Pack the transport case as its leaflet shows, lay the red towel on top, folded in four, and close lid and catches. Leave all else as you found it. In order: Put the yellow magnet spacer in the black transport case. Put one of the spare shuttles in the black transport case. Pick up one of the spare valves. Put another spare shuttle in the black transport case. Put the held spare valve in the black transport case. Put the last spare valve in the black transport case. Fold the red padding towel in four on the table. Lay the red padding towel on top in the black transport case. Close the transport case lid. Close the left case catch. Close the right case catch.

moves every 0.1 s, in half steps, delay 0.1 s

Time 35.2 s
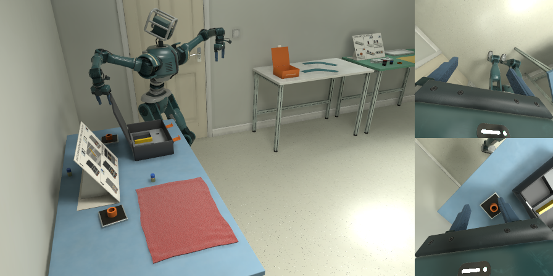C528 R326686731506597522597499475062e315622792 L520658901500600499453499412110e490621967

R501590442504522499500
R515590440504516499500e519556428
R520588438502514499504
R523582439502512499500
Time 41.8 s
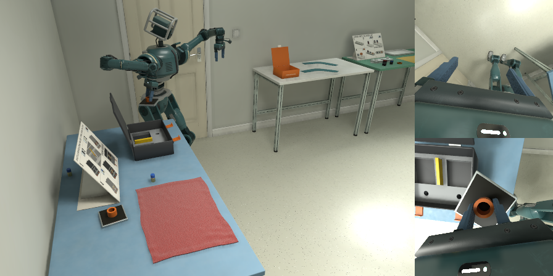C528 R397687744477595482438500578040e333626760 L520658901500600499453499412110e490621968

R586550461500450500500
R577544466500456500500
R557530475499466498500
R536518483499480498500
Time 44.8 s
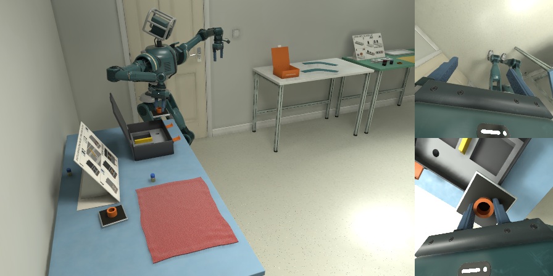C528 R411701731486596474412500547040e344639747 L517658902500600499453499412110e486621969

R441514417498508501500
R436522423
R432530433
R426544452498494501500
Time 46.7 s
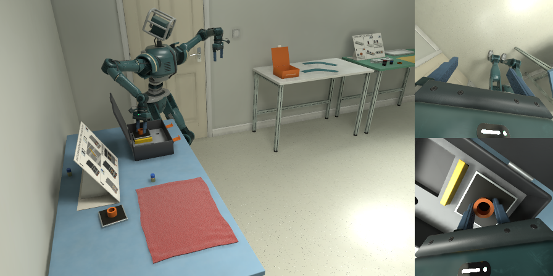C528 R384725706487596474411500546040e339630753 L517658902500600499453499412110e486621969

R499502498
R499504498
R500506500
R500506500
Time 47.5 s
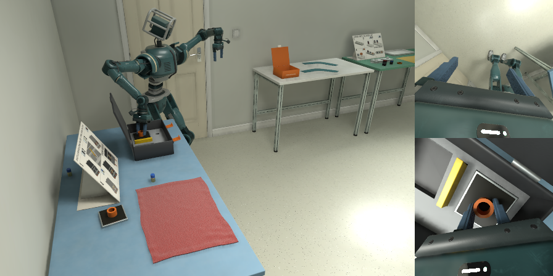C528 R383729706487596474411500546040e340631752 L517658902500600499453499412110e486621969

R501506502
R501506502
R500506500
R500506500
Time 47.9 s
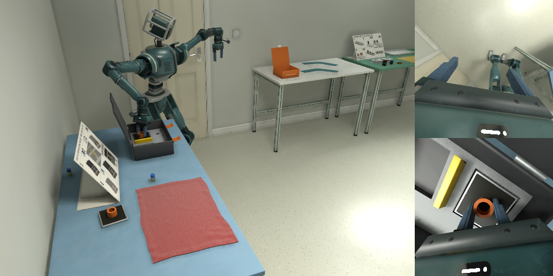C528 R383731706487596474411500546040e340633751 L517658902500600499453499412110e486621969

R500504500
R501508502
R500496500500500500500
hold
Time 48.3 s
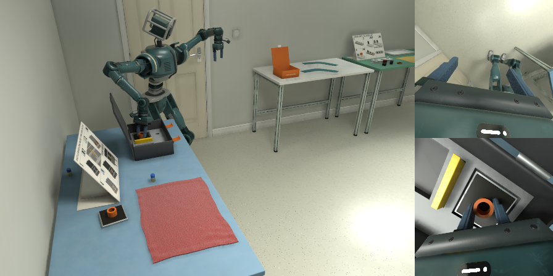C528 R384732706485595474411499546040e341634750 L517658903500600499453499412110e486621969

hold
R501496502499500498500
hold
hold
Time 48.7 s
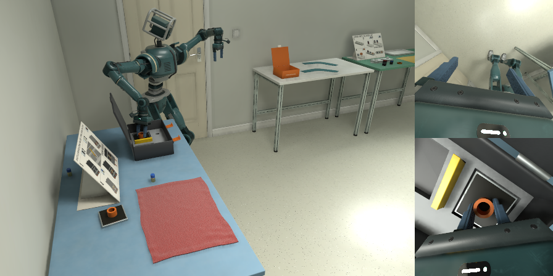C528 R383732706486595474411499546040e341633750 L517658902500600499453499412110e487621969

R500500500500500500516
R501500502499500498500
hold
hold
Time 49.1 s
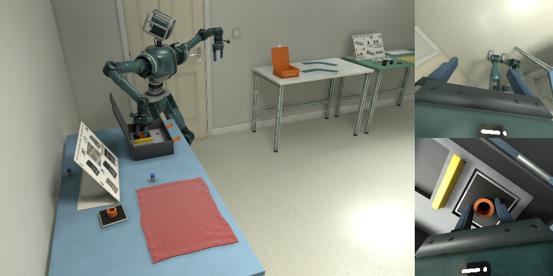C528 R384732706486595473411500546052e341633751 L517658902500600499453499412110e486621969

hold
hold
R500488500
R500472500
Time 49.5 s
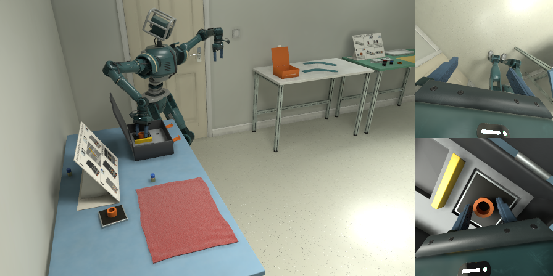C528 R383732706487595473411500546056e341633751 L517658902500600499453499412110e487621969

R501444502
R501422504
R499406504
R499400509502498499500
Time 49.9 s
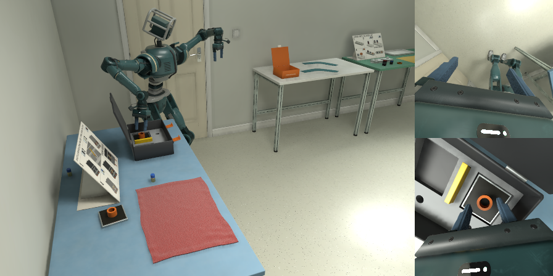C528 R384719707487595473411501546056e338627754 L517658902500600499453499412110e487621969

R489408529504494499500
R478426552508490497500e461454558
R467468573509484497500
R461510586511480496497
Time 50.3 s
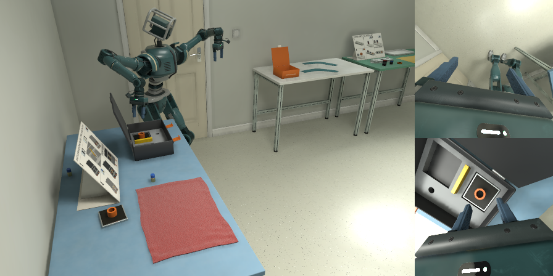C528 R381701715490596476409501541056e332617764 L517658902500600499453499412110e487621969

R455538588513480495500
R449546584516480497500
R439548573516478497500
R428548560516478497500e476494547
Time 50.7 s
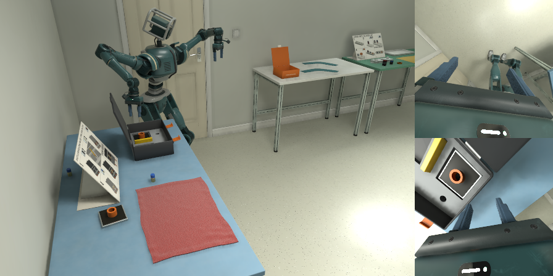C528 R371709733496599484404500526053e325611776 L517658902500600499453499412110e487621969

R417546540514478497500e476502540
R406542523515478499497e480508533
R401538508515478499500e481516524
R401534497515478499500e478526516
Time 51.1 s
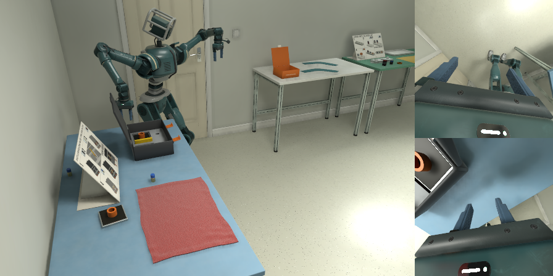C528 R352718741500600495401500511050e320611785 L517658903500600499453499412110e487621969

R406528491513478502500e480528509
R416526492511482502500
R439518494507486502500
R463510496504492501500
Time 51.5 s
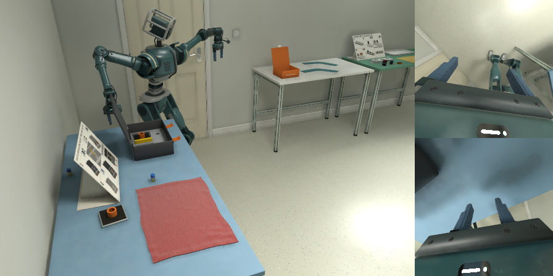C528 R333724740500600504400500497050e316617788 L517658902500600499453499412110e486621969

R482504498503496501500
R495502498
hold
hold
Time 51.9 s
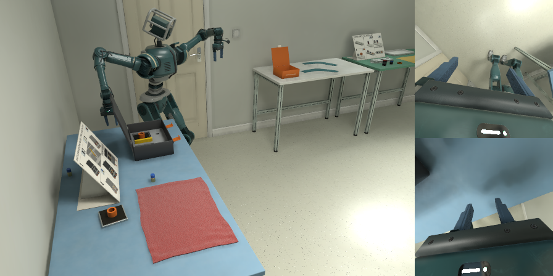C528 R330725739500600506400500494050e315618788 L517658902500600499453499412110e486621969

hold
B497496500
B492489500
B486481500
B480475501
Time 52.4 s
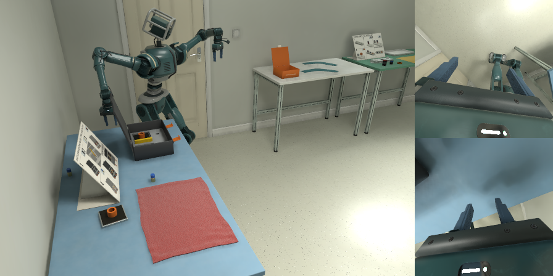C528 R328725738500600506400500494050e313618787 L515659902500600499453499412110e484621968

B476471501
B475468501
B475467500
B476468500
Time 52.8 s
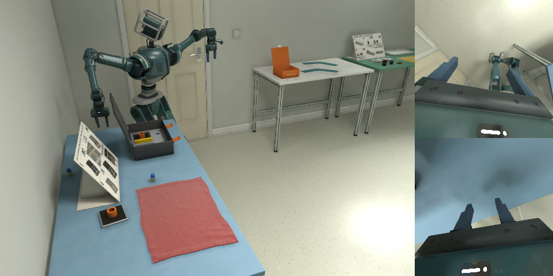C528 R314725732500600506400500494050e300618780 L501658896500600499453499412110e470621962

B478472501
B482477501
B487484500
B493491500
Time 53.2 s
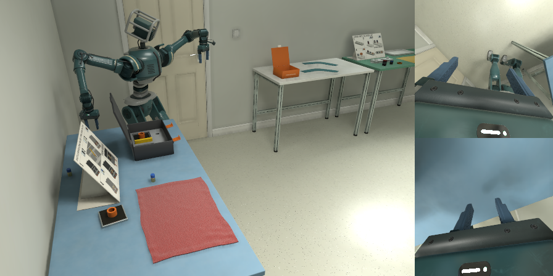C528 R300725725500600506400500494050e286618774 L486658889500600499453499412110e456621956

B498496502
B499494506
B498487512
B497479519
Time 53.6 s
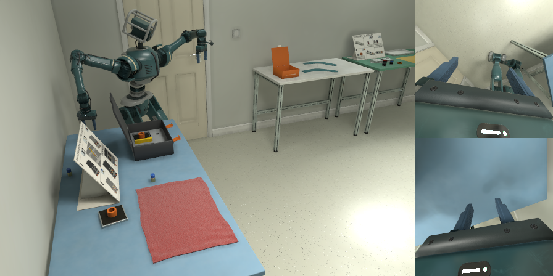C528 R299725723500600506400500493050e283618771 L484659889500600499454499411110e452621954

B496473525
B495469528
B495466530
B495466531
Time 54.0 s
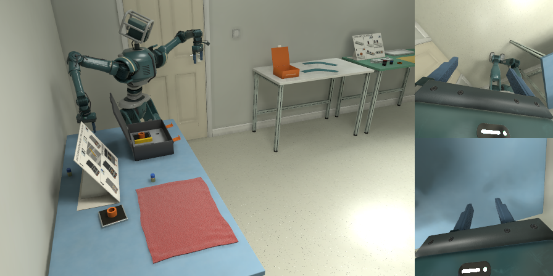C528 R301725710499600506401500486050e283618757 L475658888500600499460499408110e439621951

B495467530
B496470527
B496475523
B497481518
